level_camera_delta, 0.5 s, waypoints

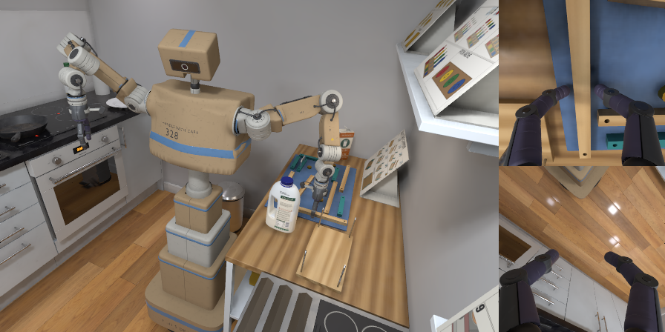R -585 506 992, 0 100 0, 28 0 -96, 62, tips 0 -40 146, 0 39 147. L 354 812 1026, 0 100 0, 38 0 93, 33, tips 0 25 146, 0 -24 146. Base. Camera 837, 4 50 87, 100 -7 0

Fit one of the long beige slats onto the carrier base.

Rt500500500i500500500 L500500500500500500486t500492500i500507500 B500500500
